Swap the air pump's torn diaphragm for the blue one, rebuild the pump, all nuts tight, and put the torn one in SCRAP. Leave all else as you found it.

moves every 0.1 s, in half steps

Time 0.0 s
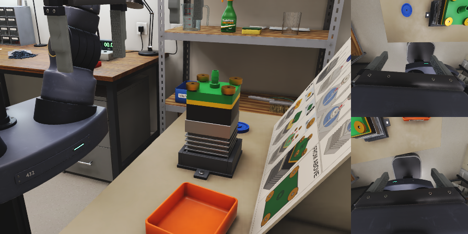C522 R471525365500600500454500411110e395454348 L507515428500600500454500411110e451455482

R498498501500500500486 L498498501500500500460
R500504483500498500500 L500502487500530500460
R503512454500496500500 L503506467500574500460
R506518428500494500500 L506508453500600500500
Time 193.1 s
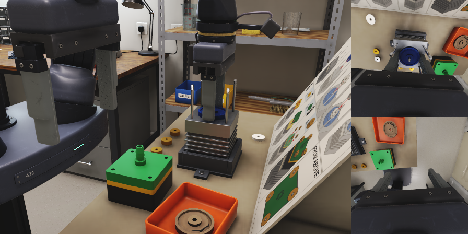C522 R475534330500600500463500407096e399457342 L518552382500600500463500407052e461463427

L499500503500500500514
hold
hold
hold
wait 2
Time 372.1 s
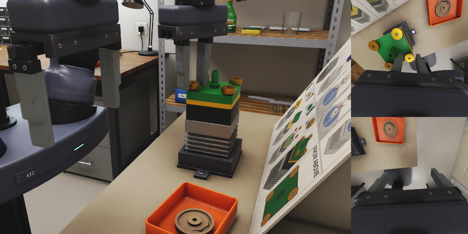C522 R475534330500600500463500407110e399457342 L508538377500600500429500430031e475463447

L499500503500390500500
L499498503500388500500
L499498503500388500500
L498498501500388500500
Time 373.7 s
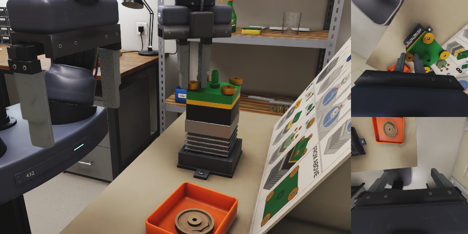C522 R475535330500600500463500407110e399457342 L508538377500600500597500525022e460459436

hold
L499498503500528500500
L499498503500576500500
L499498503500606500500
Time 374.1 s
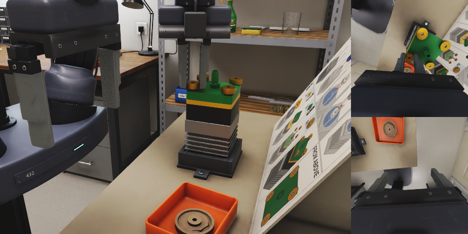C522 R475535330500600500463500407110e399457342 L508538377500600500599500488021e462459437

L499498503500614500500
L499498503500618500500
L499498503500620500500e528506519
L499498503500618500500
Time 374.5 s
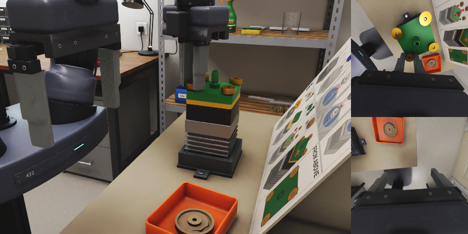C522 R475534330500600500463500407110e399457342 L508538377500600501562500421021e467460441

L498498501500618500500
L498498501500618500500
L498498501498616501500
L498498501498618501500
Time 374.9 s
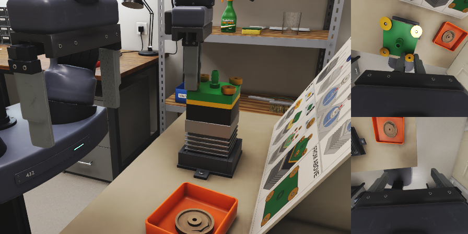C522 R475535330500600500463500407110e399457342 L508538377500600500466500406021e472462445

L498498501500618500500
L498498501500618500500
L498498501500614500500
L498498501500616500500
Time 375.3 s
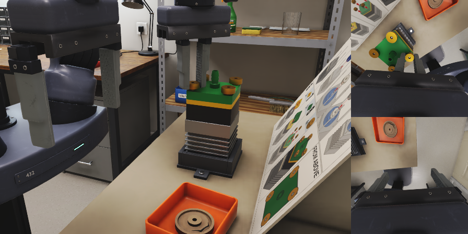C522 R475534330500600500463500407110e399457342 L508538377500600500405500468021e476463447

L498498501500618500500
L498498501500618500500
L498498501500618500500
L498498501500618500500
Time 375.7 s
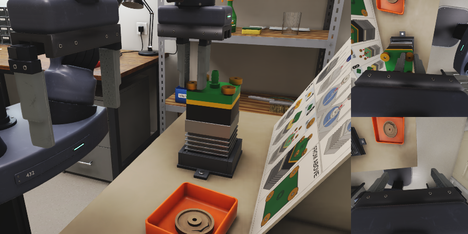C522 R475534330500600500463500407110e399457342 L508538377500600500416500554021e481466450

L498498501500616500500
L498498501500618500500
L498498501500618500500e527522509
L498498501500620500500
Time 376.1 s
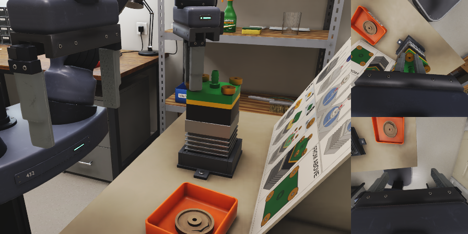C522 R475535330500600500463500407110e399457342 L508538377500600500478500598021e485469452

L498500501500620500500
L498498501500592500510
L498498501500544500500
hold
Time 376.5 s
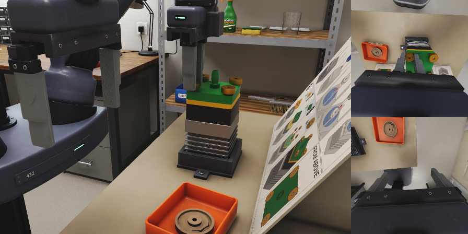C522 R475534330500600500463500407110e399457342 L508538377500600500542500591024e489472453

hold
hold
hold
L499500503500474500500
L499500503500428500500
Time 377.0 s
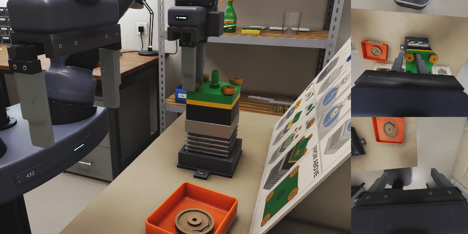C522 R475535330500600500463500407110e399457342 L508538377500600500534500594031e488472453

L496498501500398500500
L496498501500388500500
L498498501500388500500
L500498500500388500500
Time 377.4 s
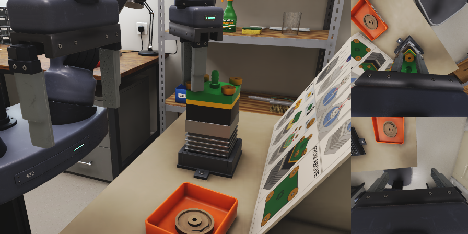C522 R475535330500600500463500407110e399457342 L508538377500600500455500589031e484468451

L498498501500388500500
L499500503500388500500
L499500503500390500500
L499498503500388500500
